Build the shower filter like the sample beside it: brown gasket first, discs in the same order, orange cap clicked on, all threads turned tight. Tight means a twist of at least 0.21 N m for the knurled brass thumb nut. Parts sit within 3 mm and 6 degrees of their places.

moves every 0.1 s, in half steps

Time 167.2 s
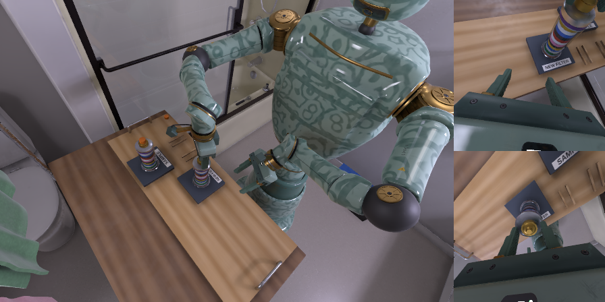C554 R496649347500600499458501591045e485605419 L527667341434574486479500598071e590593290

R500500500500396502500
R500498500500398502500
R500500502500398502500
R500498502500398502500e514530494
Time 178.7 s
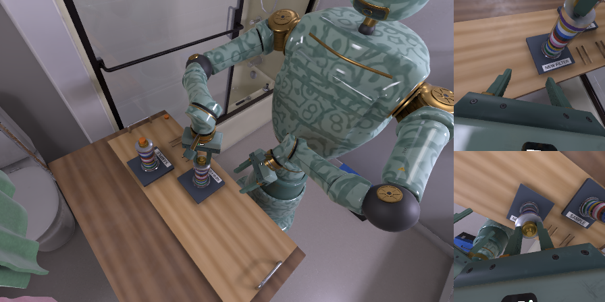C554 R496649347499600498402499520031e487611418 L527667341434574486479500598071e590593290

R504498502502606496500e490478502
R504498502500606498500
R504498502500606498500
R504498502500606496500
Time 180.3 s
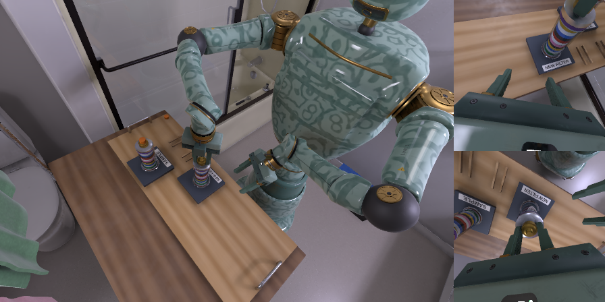C554 R495650347499600499597501476031e482590419 L527667341434574486479500598071e590593289

R506498500500606496500
R506498500498606496500
R506498500498604496500
R506498500500606496500
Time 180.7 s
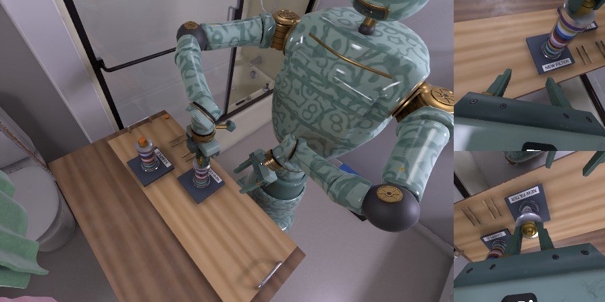C554 R495650347499600499559500420031e482586418 L527667341434574486479500598071e590593290

R506498498500606496500
R506498498500606498500
R506498500498606498500
R506498500498608498500
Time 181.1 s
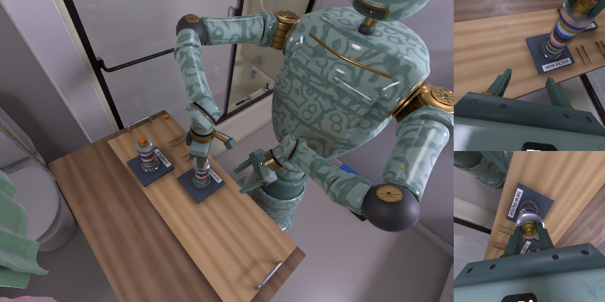C554 R495650347499600499474499403031e482580417 L527667341435574486479500598071e590593290

R506498500500602496500
R506498500500566496500
R506498500500526498500
hold
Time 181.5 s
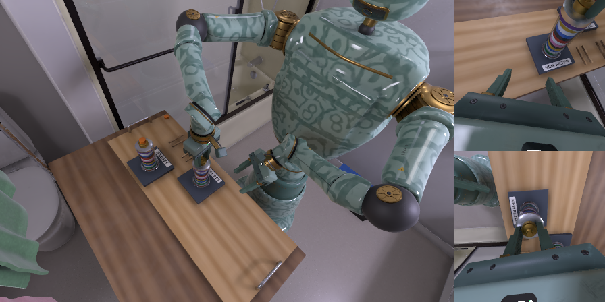C554 R495650347499600499439499421031e482577417 L527667341435574486479500598071e590593290

hold
R502498500500500500500
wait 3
R502498500500500500514
hold
hold
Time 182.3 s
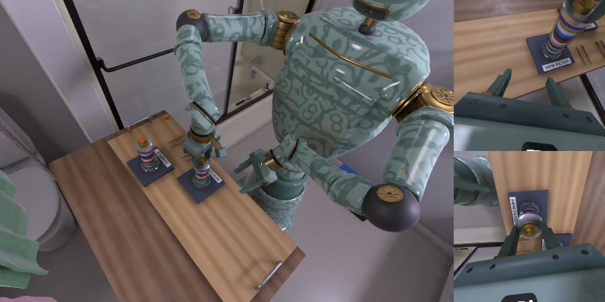C554 R496650347500600499439499421045e482577417 L528667341434574486479500598071e590593290

hold
hold
R502500500500468500500
R504498500500424500500
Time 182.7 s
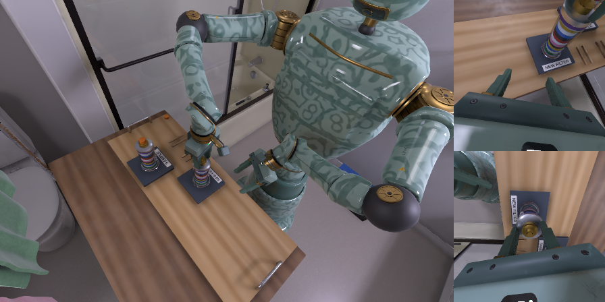C554 R496650347500600499454499411045e482578417 L528667341434574486479500598071e590593290

R504498500500402502500
R502500502498396502500
R500500502500396500500
R500500500500394502500
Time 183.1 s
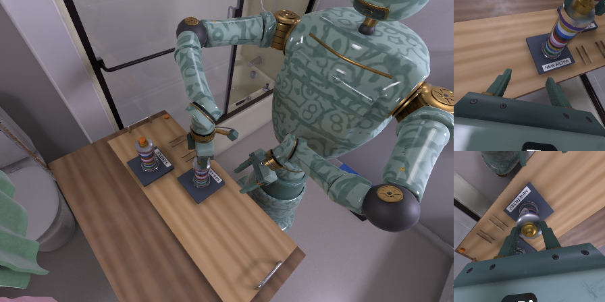C554 R496650347500600499521499402045e482583418 L527667341434574486479500598071e590593290

R502500500500394502500
R502498500500396502500
R500498500500394502500
R500500502500394502500
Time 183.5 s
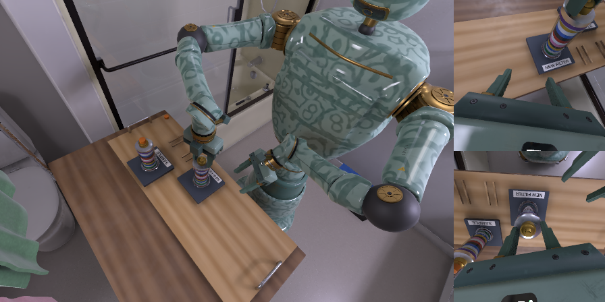C554 R496650347500600499590500457045e482588418 L527667341434574486479500598071e590593290

R500500502500396500500
R500500500500396500500
R500500500500396502500
R502500500500394502500
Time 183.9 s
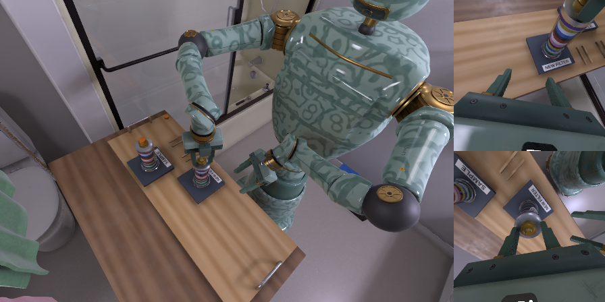C554 R496650347500600499594500535045e482592419 L527667341434574486479500598071e590593290

R502500500500396502500e504530502
R500498500498394502500
R500498502498394502500
R500500502500396502500
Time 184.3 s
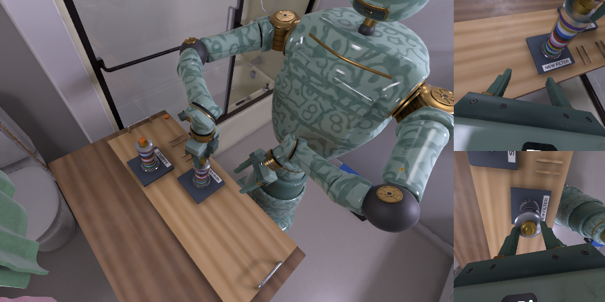C554 R496650347500600499540501592045e483598419 L527667341434574486479500598071e590593289

R502500500500394502500
R502498500500396502500
R500500500500426502500
R500500502500470500500
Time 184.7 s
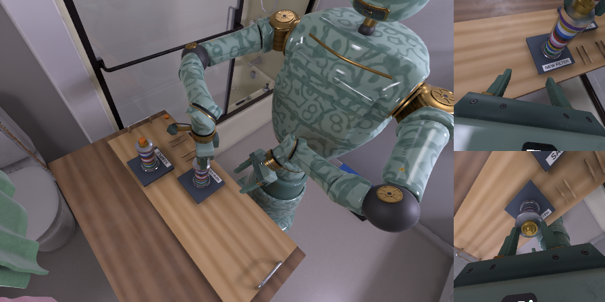C554 R496650347500600499480501598045e484602419 L527667341434574486479500598071e590593289

hold
hold
R500500500500500502480
R498500500500506500500
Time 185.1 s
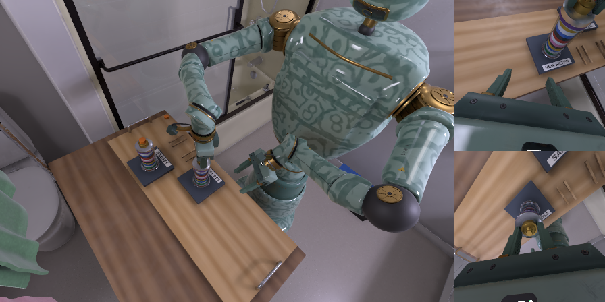C554 R496650347500600499478501598031e484602419 L527667341434574486479500598071e590593289

R498498500500542500500
R500498500500580500500
R500498500500598500500e496484502
R500498502500602498492
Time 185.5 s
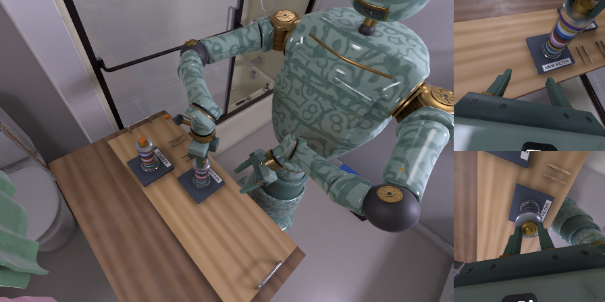C554 R496650347500600499536501593031e483599419 L527667341434574486479500598071e590593289

R500498502500600498500
R500498502500600498500
R500498502500600498500
R500498502502600498500
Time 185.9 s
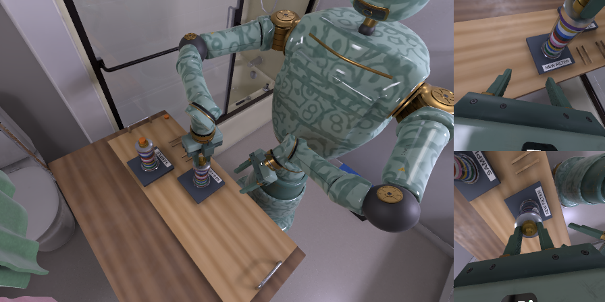C554 R496650346500600498586501551031e482595419 L527667341434574486479500598071e590593289

R502498502502600498500
R502498502500598498500
R502498502500598498500
R504498504500598496500
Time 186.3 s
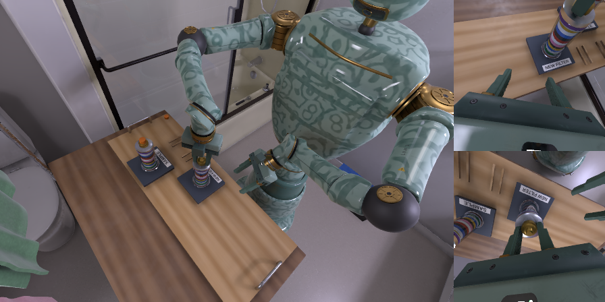C554 R495650346499600499595501470031e482590419 L527667341434574486479500598071e590593290

R504498502500580496500
R504498502500560498500
R502498502500498500500
hold
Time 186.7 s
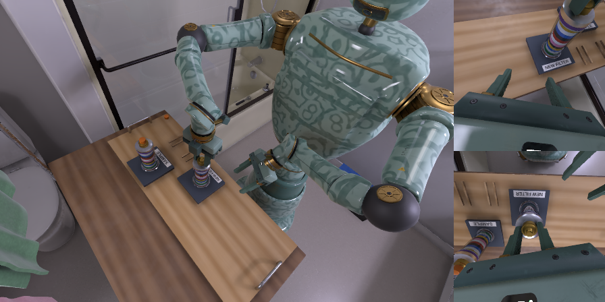C554 R495650347499600499586500449031e482587419 L527667341434574486479500598071e590593290

hold
hold
hold
R500498500500498500515
hold
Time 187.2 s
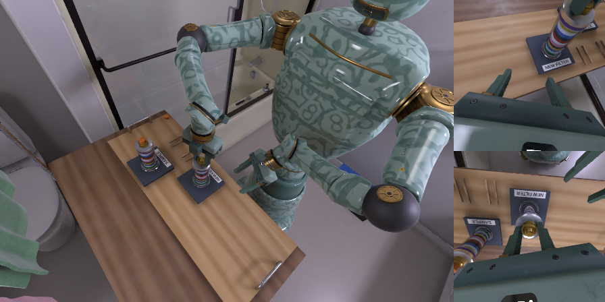C554 R495650347499600499587500450045e482587419 L527667341434574486479500598071e590593290

hold
R502500500500468500500
R502500500500424502500
R500500500500400502500
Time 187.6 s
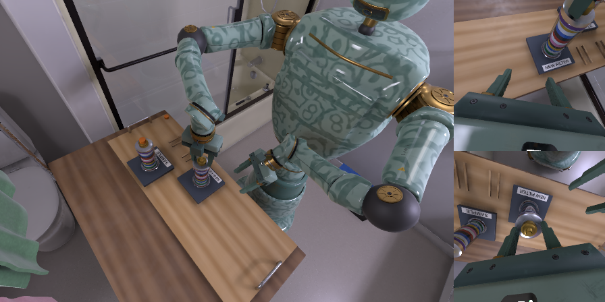C554 R496650347500600499594500467046e482589419 L527667341434574486479500598071e590593290

R500498502500394502500
R500500502500390502500
R500500500500392502500
R500500500500392502500
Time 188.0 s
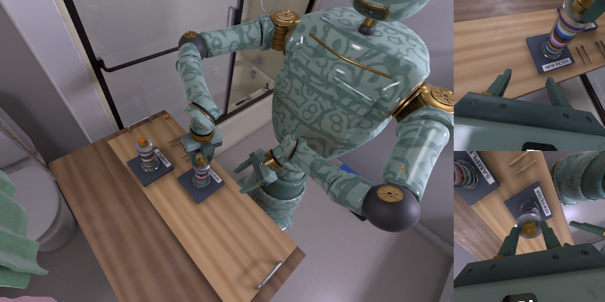C554 R495650347500600499584501554046e482594419 L527667341434574486479500598071e590593290

R500500500500392502500
R500498500500392502500
R502498502500394502500
R502500502500426502500
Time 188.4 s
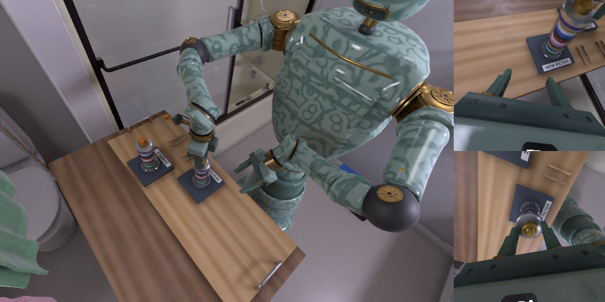C554 R495650347500600499518501598046e483599419 L527667341434574486479500598071e590593290

R500500500500468502500
hold
hold
R502498502500502500497
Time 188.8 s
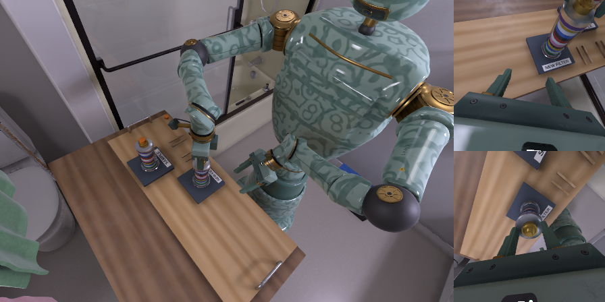C554 R495650347499600499504501600046e483599419 L527667341434574486479500598071e590593290

hold
hold
R494498502500500502500
R482496508502500504500
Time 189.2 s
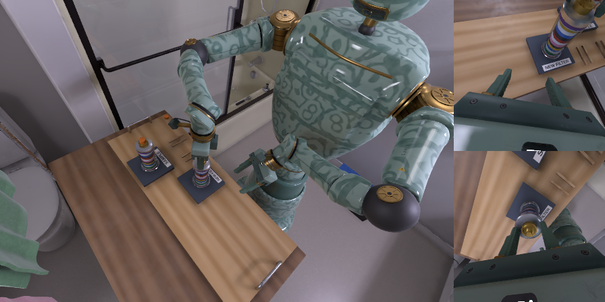C554 R495650347499600499504501600043e483599420 L527667341434574486479500598071e590593290

R466494526502500508500e494500522
R452492546502500516500
R446496570502500520500
R448500586502500522500
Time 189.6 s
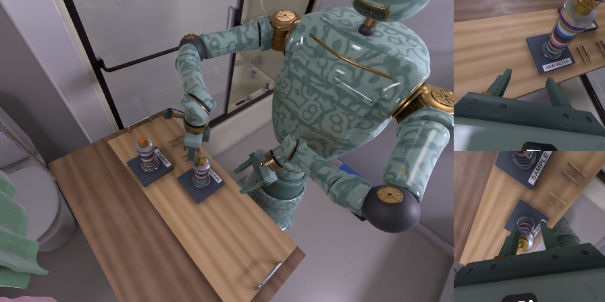C554 R485649356489599500504500600043e481598428 L527667341434574486479500598071e590593289

R454506592502500520500
R460510592502500520500
R464516592502500520500
R464520594502500520500
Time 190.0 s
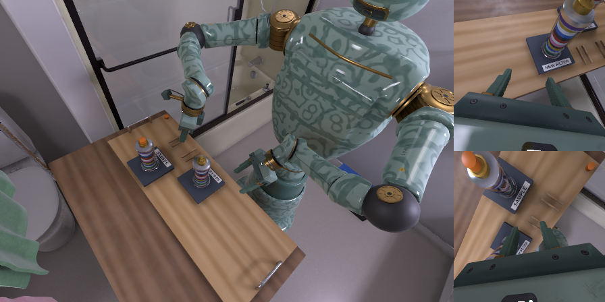C554 R476651376473596501504500600043e480598448 L527667341434574486479500598071e590593289

R464524592502500520500
R464528590502500522500
R464532588502500522500
R462534586502500524500
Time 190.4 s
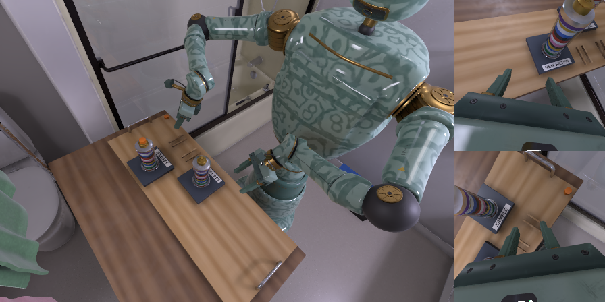C554 R467657396458591501504500600043e485599468 L527667341434574486479500598071e590593289

R460538584502500524500
R460542580502500524500
R456544578500500524500
R454546574500500524500
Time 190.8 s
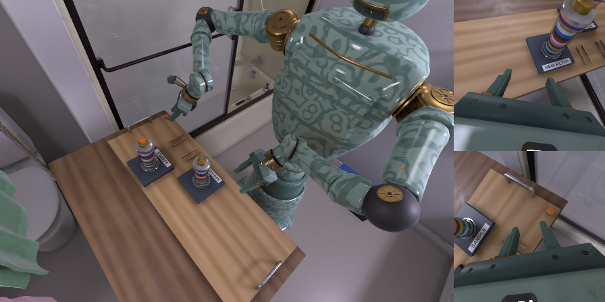C554 R459666412445583502504500600043e491597482 L527667341434574486479500598071e590593289

R454546566502500520500
R458542556500500516500
R466534542500500510500
R478520526
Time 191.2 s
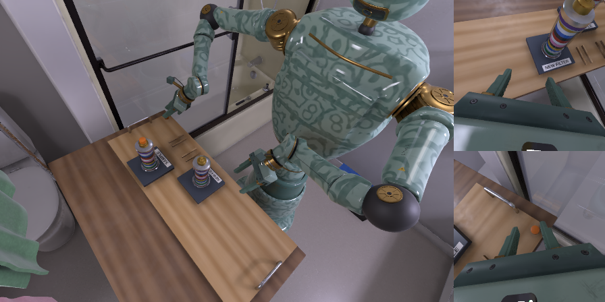C554 R449676426433575502504500600043e495596486 L527667341434574486479500598071e590593289

R490510514
hold
hold
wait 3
R500500498
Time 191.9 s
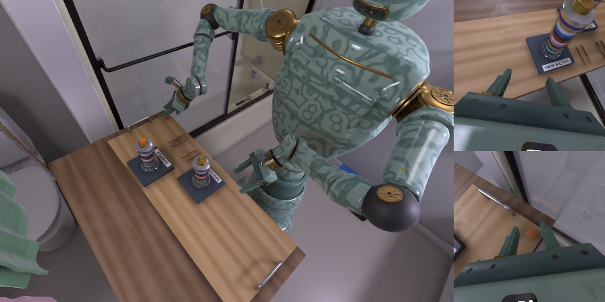C554 R448678428433574502504500600043e495596487 L527667341434574486479500598071e590593290

hold
hold
R502510500500500502492
R502522500
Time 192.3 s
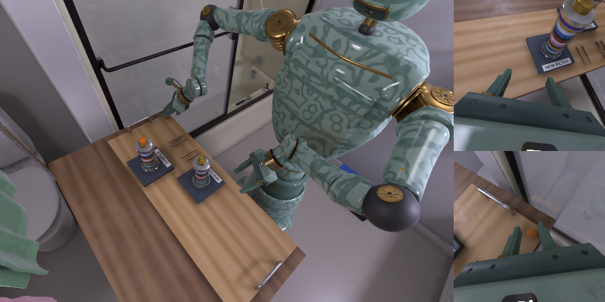C554 R448680428433574503504500600035e495597486 L528667341434574486479500598071e590593290

R502526502
R502524502
R502514500
hold
